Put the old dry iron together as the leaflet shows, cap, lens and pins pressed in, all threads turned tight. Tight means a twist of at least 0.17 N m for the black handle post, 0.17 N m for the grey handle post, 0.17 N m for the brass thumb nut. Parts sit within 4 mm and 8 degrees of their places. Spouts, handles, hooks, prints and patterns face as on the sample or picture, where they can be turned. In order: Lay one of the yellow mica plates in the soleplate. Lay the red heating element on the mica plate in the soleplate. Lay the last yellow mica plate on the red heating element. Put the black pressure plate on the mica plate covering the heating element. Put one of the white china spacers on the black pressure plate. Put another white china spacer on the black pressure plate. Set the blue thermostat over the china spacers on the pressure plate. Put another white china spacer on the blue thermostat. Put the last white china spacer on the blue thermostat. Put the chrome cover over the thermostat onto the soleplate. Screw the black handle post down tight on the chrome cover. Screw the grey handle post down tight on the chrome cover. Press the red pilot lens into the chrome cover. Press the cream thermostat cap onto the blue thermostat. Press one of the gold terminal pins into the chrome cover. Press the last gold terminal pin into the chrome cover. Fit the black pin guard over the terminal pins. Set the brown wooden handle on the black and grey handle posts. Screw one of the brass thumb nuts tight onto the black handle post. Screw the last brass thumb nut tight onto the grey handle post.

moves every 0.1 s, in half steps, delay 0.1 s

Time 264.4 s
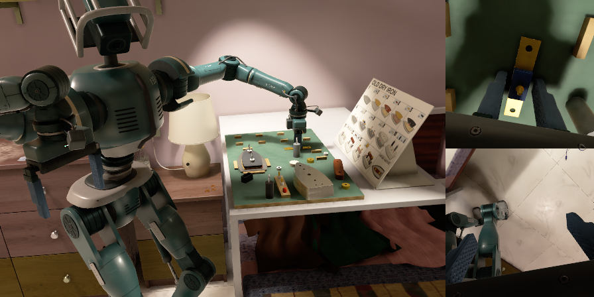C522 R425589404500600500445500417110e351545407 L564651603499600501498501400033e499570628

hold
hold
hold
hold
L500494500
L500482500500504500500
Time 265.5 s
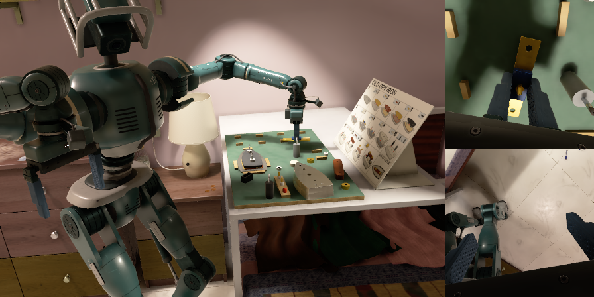C522 R425589404500600500445500417110e351545407 L562640601499600501478501402020e496569630

Re500498500 L464456480500538500500e475504515
L457464476500538500500
L454472474499538501500
L449480472500536503500
L448484471500536500500
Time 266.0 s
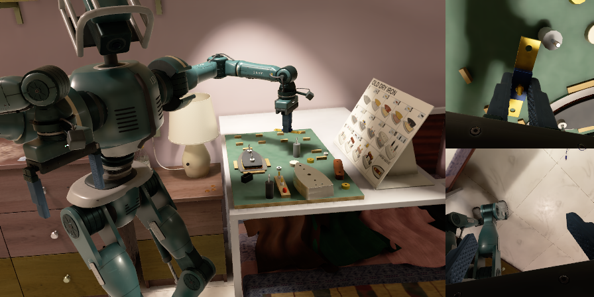C522 R425589404500600500445500417110e351545407 L552629595499600501445501416020e489570634

L446490470500538500500
L446496470499538501500
L446498470499538501500
L445498471500536500500
L445500471501536501500
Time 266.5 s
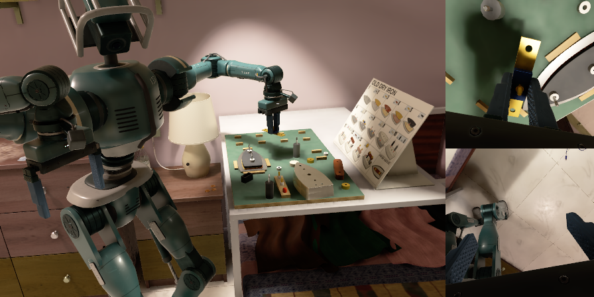C522 R425589404500600500445500417110e351545407 L537627587500600501420500440020e483569637

L446500470500538503500e486508503
L448502471499538501500
L448504471500536500500
L448512471500536500500
L451520471499538501500
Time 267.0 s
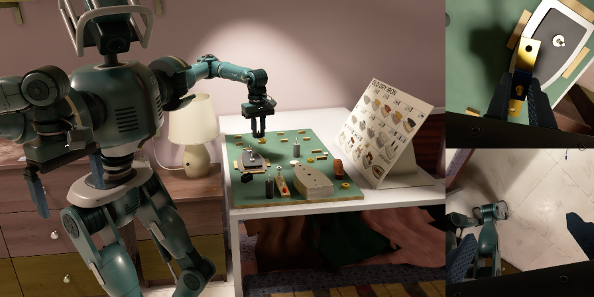C522 R425588404500600500445500417110e351545407 L523628579499600501404500472020e479570639

L462526479499534501500
L478526488500524500500
L490520493500514500500
L497510497
L500502500500502500500
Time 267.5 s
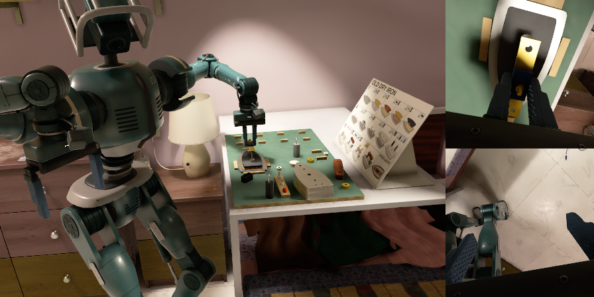C522 R425589404500600500445500417110e351545407 L516634575499600501400499494020e479569639

hold
hold
hold
L501506499
L501514499
L501516499
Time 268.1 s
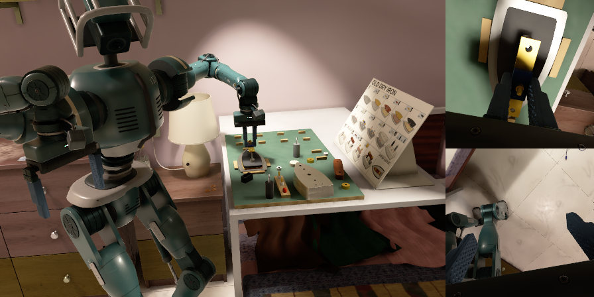C522 R425589404500600500445500417110e351545407 L516635575499600501400499495020e479569639

L500516500
L500522500
L500528500
L500526500
L500520500
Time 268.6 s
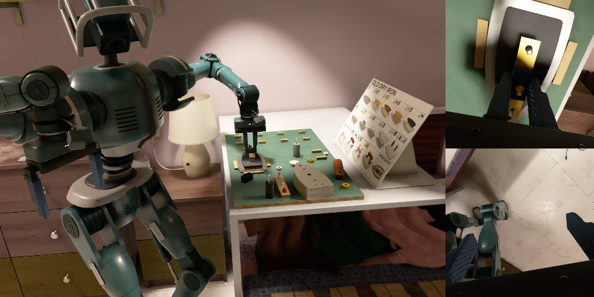C522 R425589404500600500445500417110e351545407 L516641575499600501400499495020e481569638

hold
L500502500
hold
hold
L500500500500500500510
L500500500500500500508
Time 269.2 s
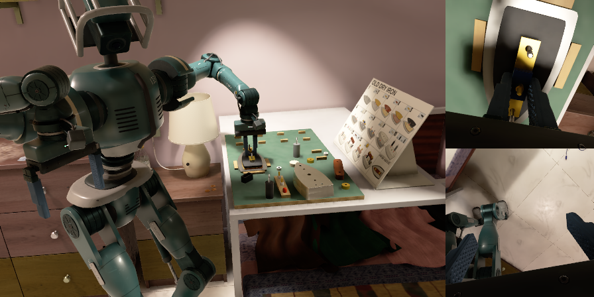C522 R425589404500600500445500417110e351545407 L516643575499600501400499495021e481568638

hold
hold
L500494500
L500484500
L501466501
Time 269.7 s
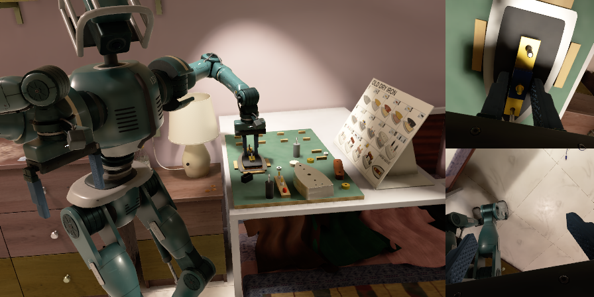C522 R425589404500600500445500417110e351545407 L516642575499600501400499495028e481568638

L504446501e486512503
L524440503e500512500
L557446506
L582462508
L597480507
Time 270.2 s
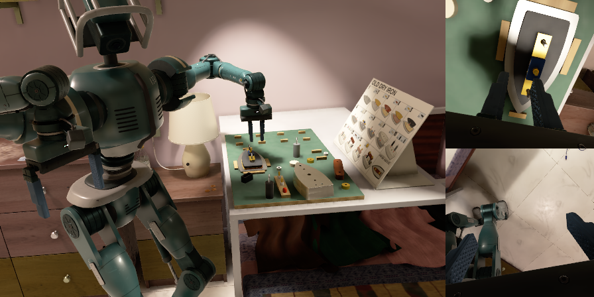C522 R425588404500600500445500417110e351545407 L525629576499600501400499495028e481570638

L601492509
L601498509
L601500509
L602502510
L602502510
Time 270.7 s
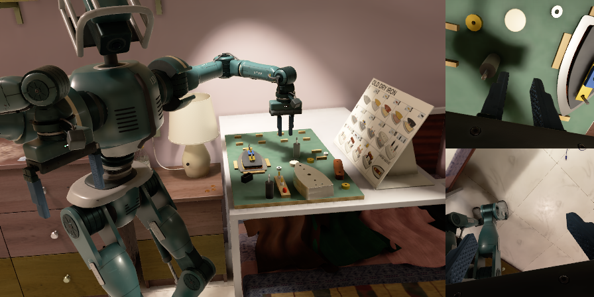C522 R425589404500600500445500417110e351545407 L551627578498600501400499495028e496569630

L602502510
L602504510
L602506510
L592516509
L577528508e545502446
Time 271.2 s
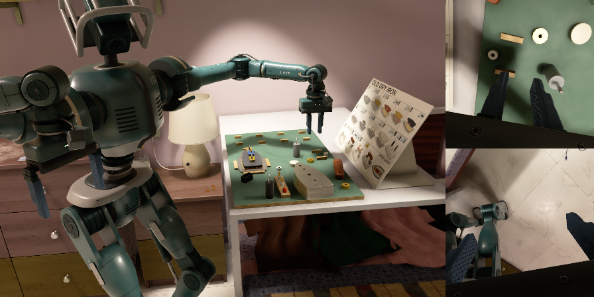C522 R425589404500600500445500417110e351545407 L579628581498600501400498495028e511569617

L553534508e531504458
L527530503e516506477
L509522502e508504491
hold
L501502501
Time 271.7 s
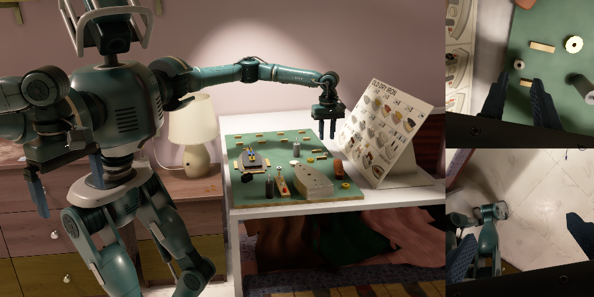C522 R425588404500600500445500417110e351545407 L588635582499600501400499495028e519570607

hold
hold
L500510500
L500520500
L500536500
L500550500
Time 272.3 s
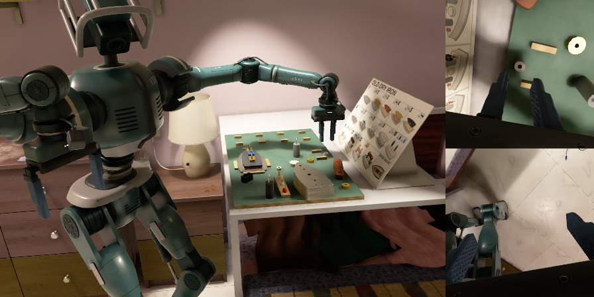C522 R425589404500600500445500417110e351545407 L588637582499600502400499495028e519571607

L499556501
L500552500
L500538500500498500500
L500522500
L500510500
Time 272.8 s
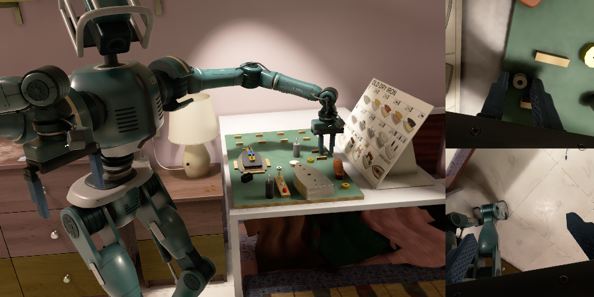C522 R425589404500600500445500417110e351545407 L588650583499600502400499494028e520575605

hold
L500500500
hold
L500500500500500500484
hold
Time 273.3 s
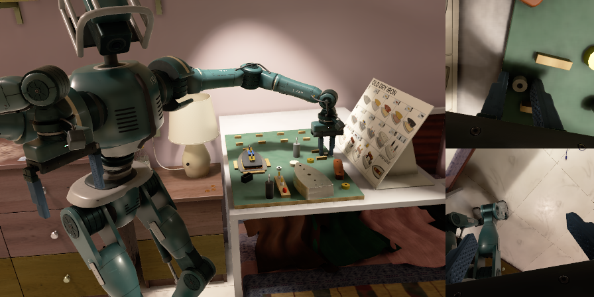C522 R425589404500600500445500417110e351545407 L588651583499600502400499494027e520575605

hold
hold
L500498500
L500488500
L499474501
L493452502
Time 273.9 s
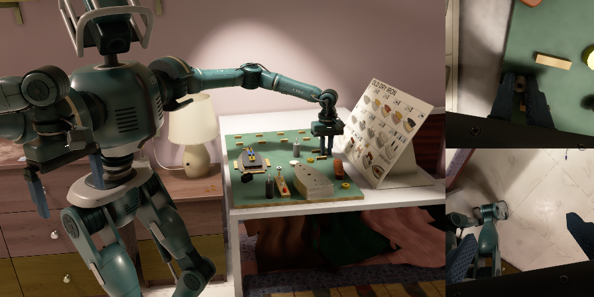C522 R425589404500600500445500417110e351545407 L588650583499600502400499494015e520575605

L482434502
L460426502
L438428502
L418442506
L407458507
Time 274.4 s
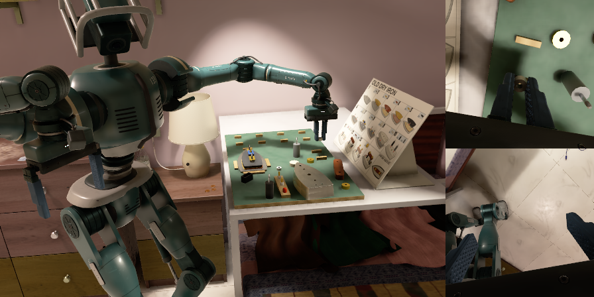C522 R425589404500600500445500417110e351545407 L580634583500600502400500494015e513570615

L400474505
L395484504
L394492506
L394500506
Re500500500 L394502506e428508540
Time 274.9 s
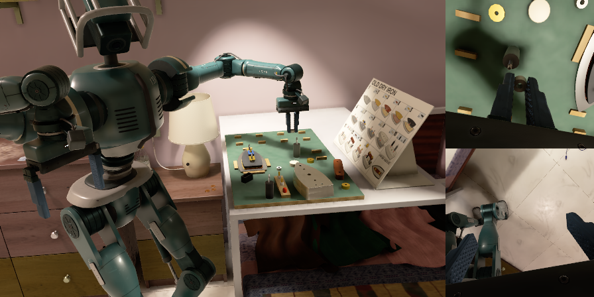C522 R425589404500600500445500417110e351545407 L553626584500600501400500494015e495569631

L394502506
L393506504
L397514506
L412526504
L432536503e449500511
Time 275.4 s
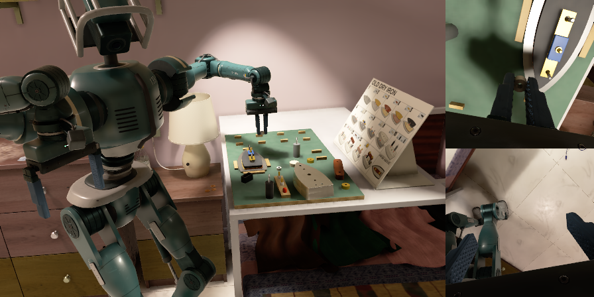C522 R425589404500600500445500417110e351545407 L525627585500600501400500494015e475570640

L460536502499498501500e468504506
L483528501
L496514499
hold
L500500500
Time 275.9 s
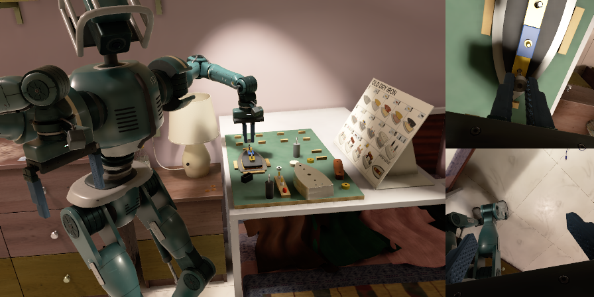C522 R425589404500600500445500417110e351545407 L515635586499600501400499493015e467570642

hold
L501502501
L501506501
L500512500
L500514500
L500514500
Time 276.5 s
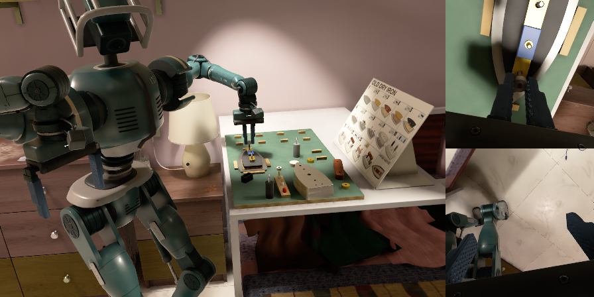C522 R425589404500600500445500417110e351545407 L515637586499600501400499493015e468570642

L500518500
L500524500
L500522500
L500516500
L500510500
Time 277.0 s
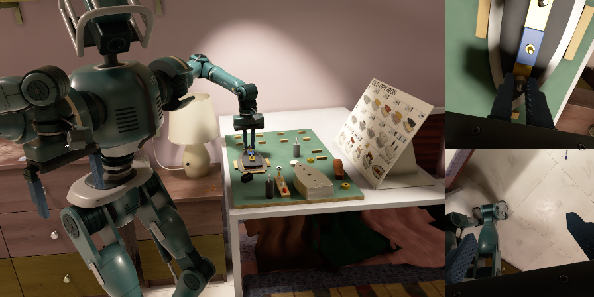C522 R425589404500600500445500417110e351545407 L515642586499600501400499493015e469569641

hold
hold
L500502500500500500510
L500502500500500500509
hold
hold
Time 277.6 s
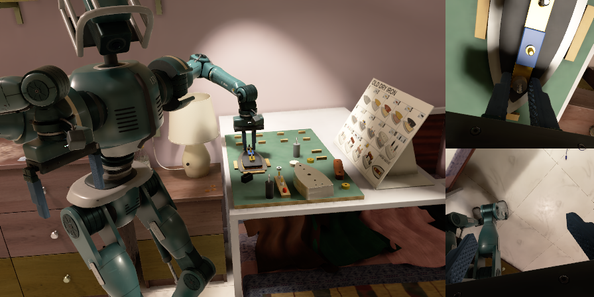C522 R425589404500600500445500417110e351545407 L515643586499600501400499493025e469569641

L500492500
L500482500
L500466500
L501448499e492510500
L515444481
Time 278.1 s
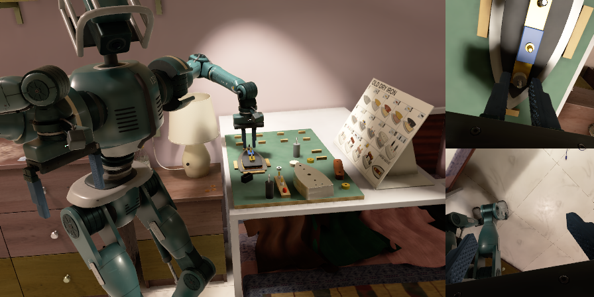C522 R425589404500600500445500417110e351545407 L515639586499600501400499493024e468569641

L538456453
L555474431501500501505
L562490421
L563502420
L565510421
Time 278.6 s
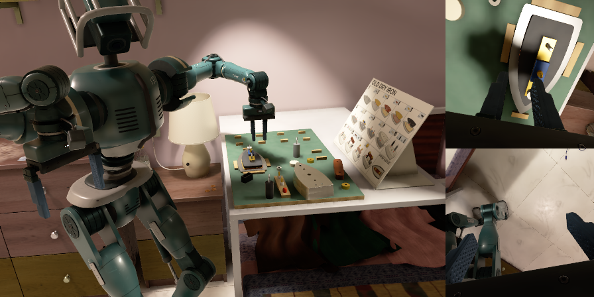C522 R425589404500600500445500417110e351545407 L526629573499600502400499493029e487569635

L557522430499500499500
L544536443
L530540465
L514534485
L504522496
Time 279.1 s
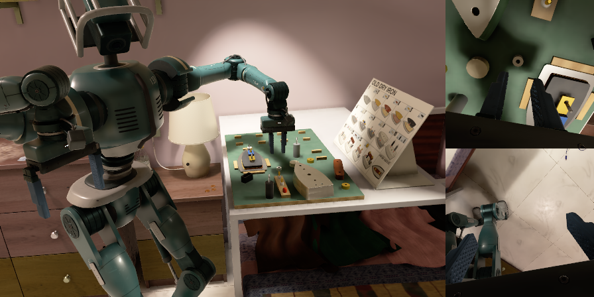C522 R425589404500600500445500417110e351545407 L540636556499600501400499493029e507570622

hold
hold
hold
L500506500
L500514500
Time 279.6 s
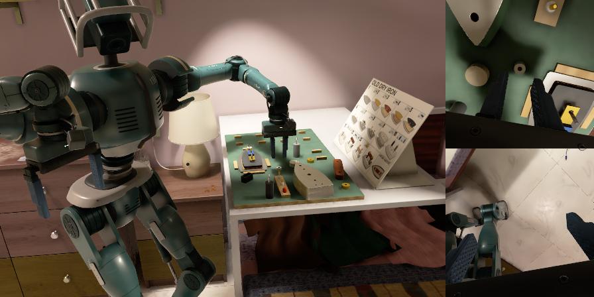C522 R425589404500600500445500417110e351545407 L540639556499600501400499493029e507570621

L500528500
L500538500
L500540500
L500536500
L500528500
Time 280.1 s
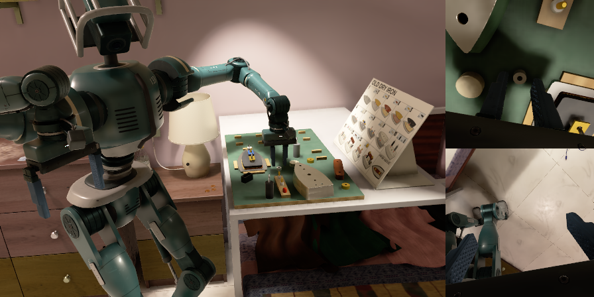C522 R425589404500600500445500417110e351545407 L540648556499600501400499493029e508572620

L499518501
L500508500
hold
L500500500
hold
L500500500500500500483
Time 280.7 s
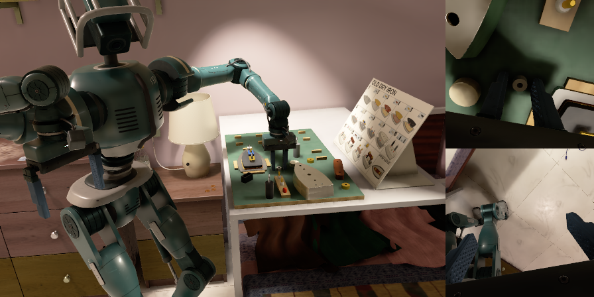C522 R425589404500600500445500417110e351545407 L540651556499600501400499493029e509572619

hold
hold
hold
L500498500
L500488500
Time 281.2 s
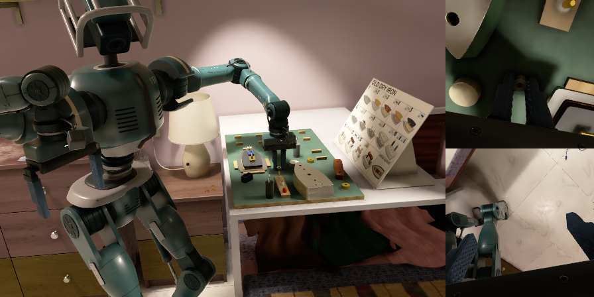C522 R425589404500600500445500417110e351545407 L540651556499600501400499493015e509572619

L499472501
L492448503
L479428508
L451432520
L426450530
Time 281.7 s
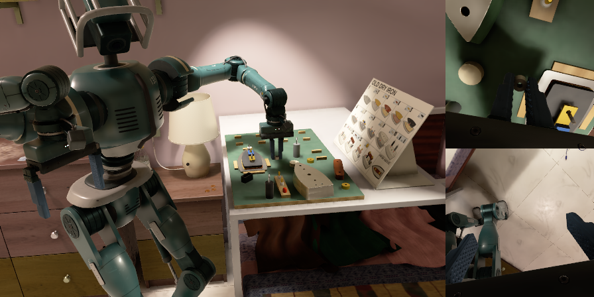C522 R425589404500600500445500417110e351545407 L537638557500600501400500493015e506571622

L415474533
L419494532
Re500500500 L441506522e456504527
L467508513
L485506505
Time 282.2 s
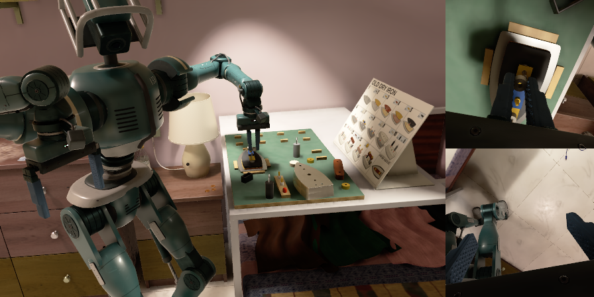C522 R425589404500600500445500417110e351545407 L518634564500600501400500493015e492569633

hold
hold
hold
L500506500
L500512500
L501514501
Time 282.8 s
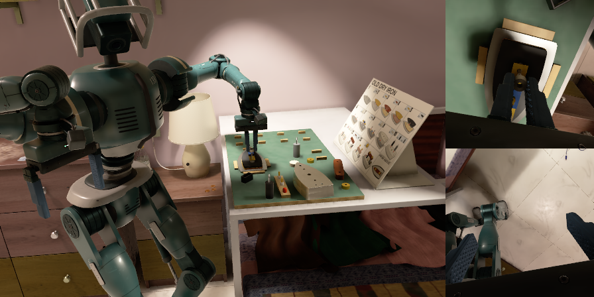C522 R425589404500600500445500417110e351545407 L517636565499600501400499493015e491569633

L501514501
L500520500
L499524499
L500522500
L500516500
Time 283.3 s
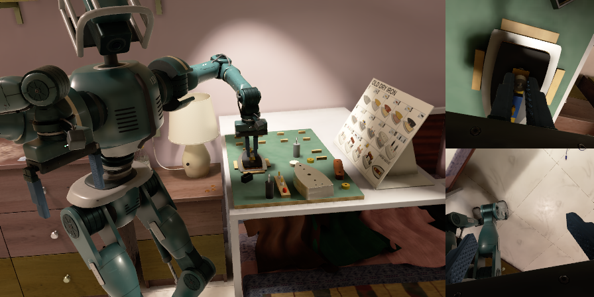C522 R425589404500600500445500417110e351545407 L517641565499600501400499493015e492569633

L500510500
hold
hold
L500500500500500500510
L500500500500500500509
hold
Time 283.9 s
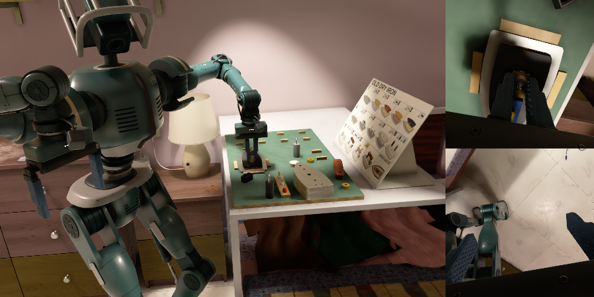C522 R425589404500600500445500417110e351545407 L517642565499600501400499493016e492569633

hold
L500494500
L500482500
L503462497
L508440494500498500500
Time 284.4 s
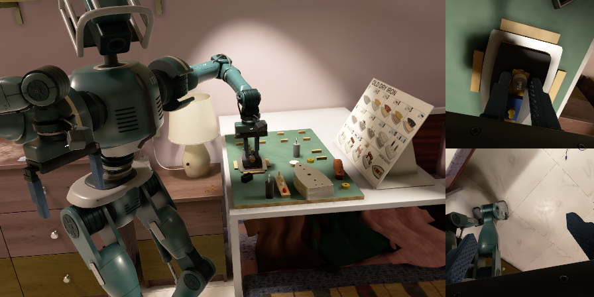C522 R425589404500600500445500417110e351545407 L517641565499600501400499493024e492569633

L525438476500496500500
L550456451500494500500
L572476431500492500540
L579490423500492500540
L579498423500494500540
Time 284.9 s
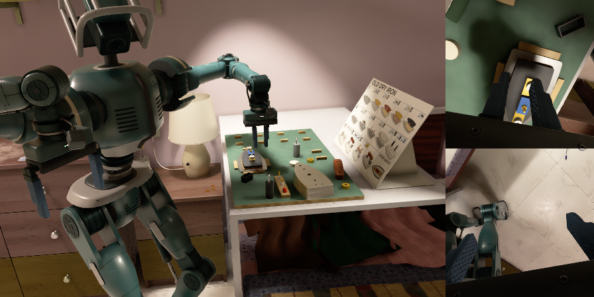C522 R425589404500600500445500417110e351545407 L527628555499600501401499489031e502569625

Re500500500 L579500423500494500540e570492421
L580500422500492500540e563490417
L582500423499492499540e555492414
L575504428499492499540
L570504434499494499533
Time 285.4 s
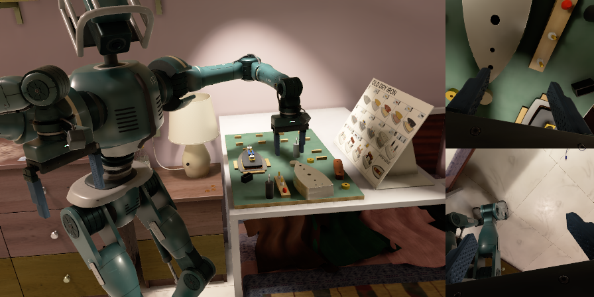C522 R425589404500600500445500417110e351545407 L549628534499600501402499482076e521567603

L556506448501496499500
L535510467501496499500
L519510485
hold
hold
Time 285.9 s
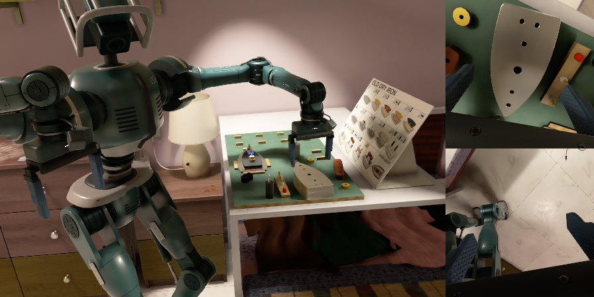C522 R425589404500600500445500417110e351545407 L561630523499600502403499478109e528568588

hold
hold
L500508500
L500518500
L500536500
L500550500499502499500
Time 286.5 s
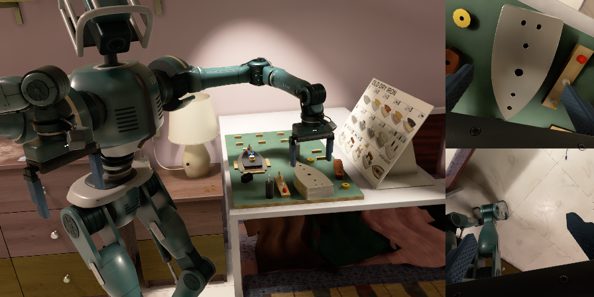C522 R425589404500600500445500417110e351545407 L561632523499600502403500478109e528569588

L500556500
L499550501
L499538499
L500524500
hold
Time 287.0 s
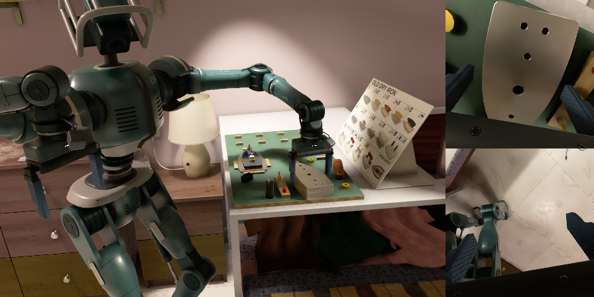C522 R425589404500600500445500417110e351545407 L561644523500600501402500479109e528574587

L500502500
hold
hold
L500500500500500500474
hold
hold
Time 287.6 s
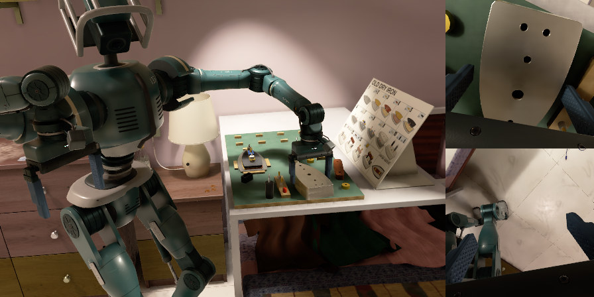C522 R425589404500600500445500417110e351545407 L561646523500600501402500479105e528574587

hold
hold
hold
L500498500500500500492
L500488500
L499474501
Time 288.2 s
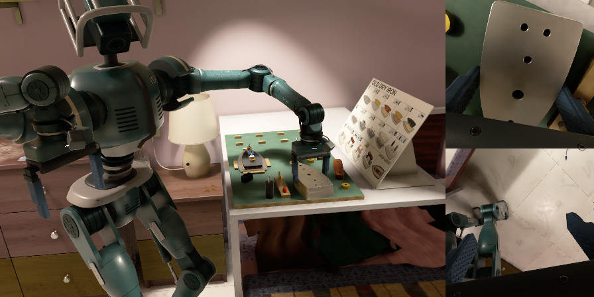C522 R425589404500600500445500417110e351545407 L561646523500600501402500479090e528574587

L493454507500502500500
L482438519501504501500
L466436540500506500500
L451444559500506500500
L441460570499506501500
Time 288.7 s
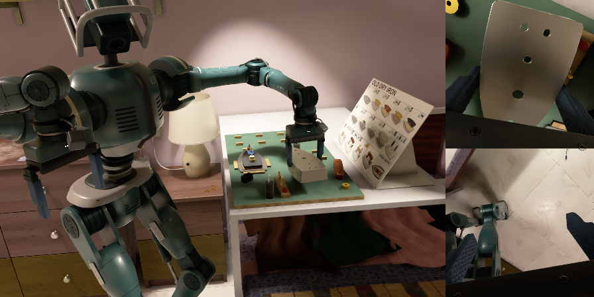C522 R425589404500600500445500417110e351545407 L556632529500600501402500482090e525570594

L434476575500506503500
L431488578501506501500
L431494578501506501500
L432500579501506501500
L431502581501506501500
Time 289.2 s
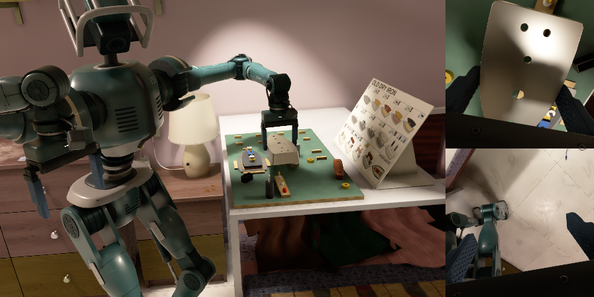C522 R425589404500600500445500417110e351545407 L538627549500600500401500487090e512569616

L430500579501506501500
L432500576501508501500e408504565
Re500502500 L439502569e409510555
L449504559499504501500
L466506540499504501500
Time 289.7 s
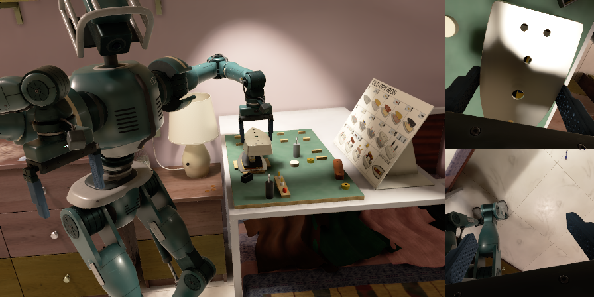C522 R425588404500600500445500417110e351545407 L520627569499600501400500493090e489570634

L480510525
L491506510
hold
hold
hold
L501506499
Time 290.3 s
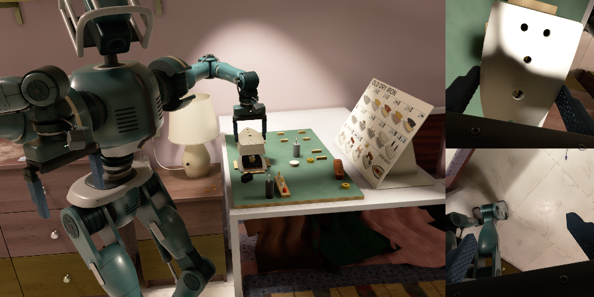C522 R425589404500600500445500417110e351545407 L516628573499600500400499494090e480570638

L501514499
L501526499
L500536500
L500538500
L500534500
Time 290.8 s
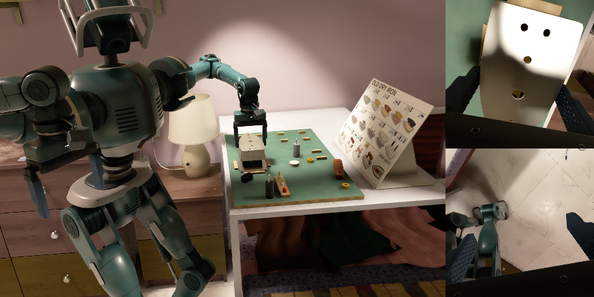C522 R425589404500600500445500417110e351545407 L516635573499600500400499494090e481569638

L500526500
L500518500
L500514500
L500514500
L500514500
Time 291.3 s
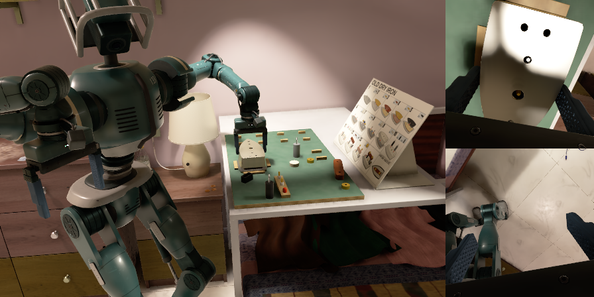C522 R425589404500600500445500417110e351545407 L516641573499600500400499494090e482569637

L500514500
hold
hold
hold
L500500500499500499510
